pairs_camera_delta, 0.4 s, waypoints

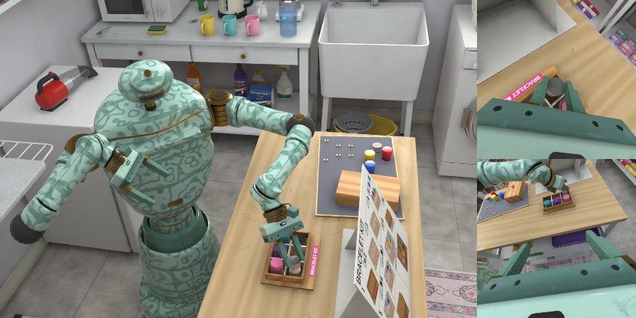R -232 81 1427, 82 52 22, -21 64 -74, 110. L 155 280 1391, 37 93 -2, -89 35 -30, 32. Base. Camera 2013, -8 -79 -61

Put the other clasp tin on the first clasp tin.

R: position x=+0 y=+0 z=+0 | L: position x=+2 y=+14 z=+12 rotation rx=+0.0 ry=+0.0 rz=+0.0 grip=-32 | base forward=+0 left=+0 turn_left=+0.0
